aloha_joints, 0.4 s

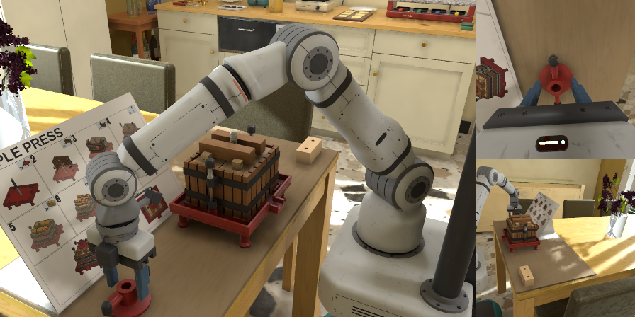R joints -51 37 84 0 59 -39, 443 472 52, 0 0 -100, -100 1 0, 59. Torso joints 335. Camera -9 914 625, 40 -79 -46, -89 -46 0
[-0.890, 0.641, 1.468, -0.003, 1.029, -0.673, 0.54, 0.335]

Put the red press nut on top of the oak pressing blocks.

[-0.890, 0.652, 1.478, -0.004, 1.007, -0.673, 0.54, 0.335]
